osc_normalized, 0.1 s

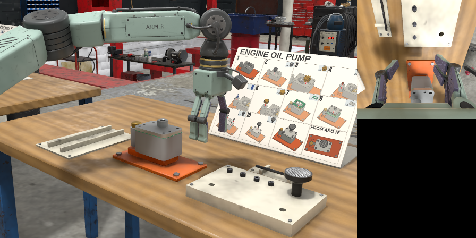R 803 120 117, -1 -1 -100, -91 -42 1, 84. Base. Camera 334 -716 420, 40 87 -28, 91 -41 1

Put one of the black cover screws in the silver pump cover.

[0.047, -0.075, -0.057, 0.000, 0.000, 0.000, -0.39, 0.000, 0.000, 0.000]
